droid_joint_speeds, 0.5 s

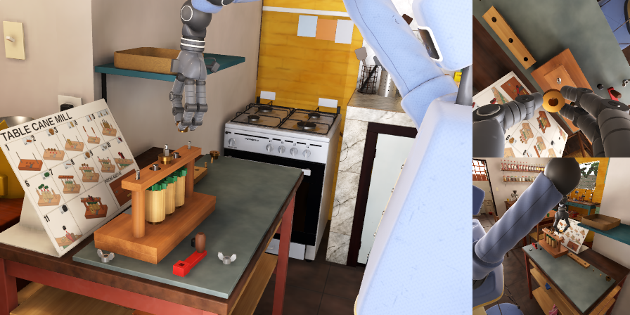R joints 137 17 -112 102 -68 39 23, 695 41 261, 6 7 -100, -89 45 -2, 24, tips 0 -23 175, 15 23 177, -15 23 177. Torso joints 510. Base. Camera -29 1018 573, 47 -82 -32, -85 -52 6

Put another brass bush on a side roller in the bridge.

[-0.05, -0.40, 0.12, -0.30, -0.02, 0.17, 0.09, 0.94, 0.000, 0.000, 0.000, 0.000, 0.000, 0.000, 0.000, 0.000, 0.000, 0.001, 0.000, 0.000, 0.000]
